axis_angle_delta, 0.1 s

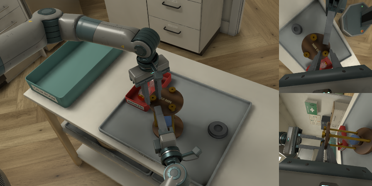R 611 166 183, 37 93 0, -1 0 -100, 10. L 622 214 205, 0 -1 -100, -100 4 0, 35. Base. Camera 309 -376 1015, 27 60 -76, 84 -52 -11

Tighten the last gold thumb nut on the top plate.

right position: 0.0 0.0 0.0; rotation: 0.69 0.58 0.43 0.1; gripper: 0.0
left position: 0.1 0.0 0.0; rotation: 0.05 0.00 1.00 9.8; gripper: 1.6
base: 0.0 0.0 0.0
